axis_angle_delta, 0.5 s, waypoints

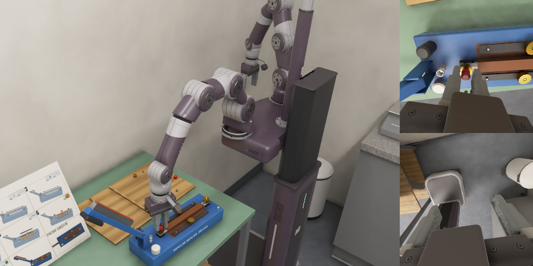R 303 -279 253, 0 0 -100, 0 -100 0, 94. L 53 628 108, 0 0 -100, -33 -95 0, 21. Base. Camera -689 1410 1127, 52 -68 -51, -78 -63 5

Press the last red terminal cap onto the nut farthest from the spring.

right position: 0.0 0.1 0.0
left position: 4.1 -5.4 2.0; rotation: -0.99 -0.04 0.15 0.1
base: 0.0 0.0 0.0
